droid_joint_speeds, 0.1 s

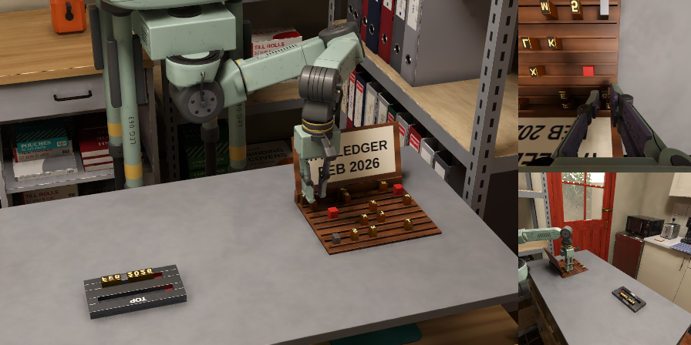R joints -89 102 72 124 70 98 -35, 566 158 59, 0 0 -100, -5 -100 0, 18. Torso joints 599. Base. Camera 1943 -467 998, -81 29 -51, 34 94 0

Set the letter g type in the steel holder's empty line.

[0.00, -0.01, 0.01, 0.01, 0.01, -0.01, 0.00, 0.85, 0.000, 0.000, 0.000, 0.00]
